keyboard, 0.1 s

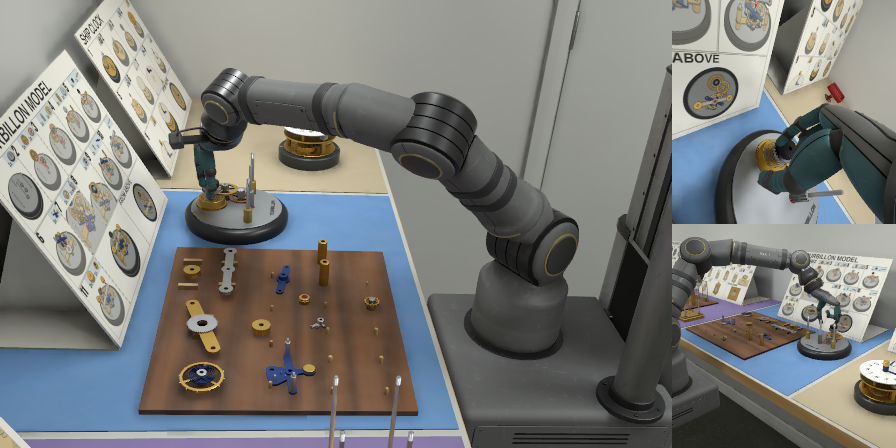R -176 551 1128, -1 100 0, -35 0 94, 23, tips 13 13 104, 16 60 105, 6 37 62. Base. Camera 1477, 3 47 88, 100 -6 0

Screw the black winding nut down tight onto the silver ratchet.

> z10 index -1 1 -1
